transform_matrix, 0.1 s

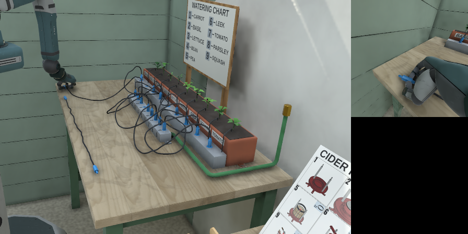R 569 177 816, 16 50 -85, 94 -35 -3, 1, tips 17 36 105, 18 60 106, 6 43 65. Base. Camera -662 -1162 1427, 81 43 -39, 49 -87 6
matrix: 0.310 0.937 0.159 0.569 0.793 -0.347 0.501 0.177 0.525 -0.029 -0.851 0.816; gripper: 0.001; thumb: 0.017 0.036 0.105; index: 0.018 0.060 0.106; middle: 0.006 0.043 0.065
base: 0.000 0.000 0.000

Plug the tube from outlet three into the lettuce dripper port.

matrix: 0.312 0.938 0.153 0.567 0.793 -0.345 0.502 0.177 0.524 -0.035 -0.851 0.813; gripper: 0.000; thumb: 0.018 0.041 0.103; index: 0.019 0.053 0.104; middle: 0.006 0.044 0.063
